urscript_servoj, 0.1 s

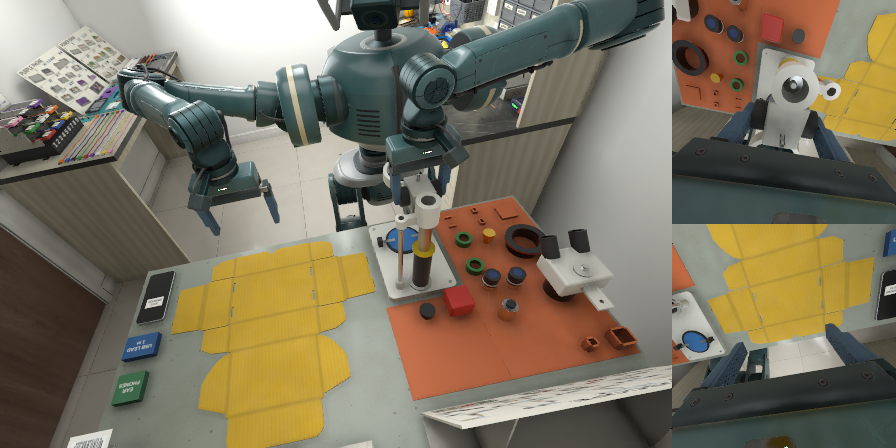R joints 1 109 15 123 -65 93 -144, 320 -358 246, 0 0 -100, 0 -100 0, 110. L joints 123 12 -98 102 -59 83 86, 349 -19 256, 0 0 -100, 0 -100 0, 76. Torso joints 402. Base. Camera 775 -187 667, -69 0 -73, 15 98 -14
servoj([0.0156, 1.9027, 0.2703, 2.1498, -1.1378, 1.6162, -2.5100]) # right
rq_move(0) # right
servoj([2.1444, 0.2178, -1.7152, 1.7872, -1.0214, 1.4570, 1.4946]) # left
rq_move(79) # left
set_torso([0.402])
set_base([0.000, 0.000, 0.0000])

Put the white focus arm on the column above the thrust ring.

servoj([2.1302, 0.2174, -1.7262, 1.8002, -1.0384, 1.4385, 1.5023]) # left
rq_move(102) # left
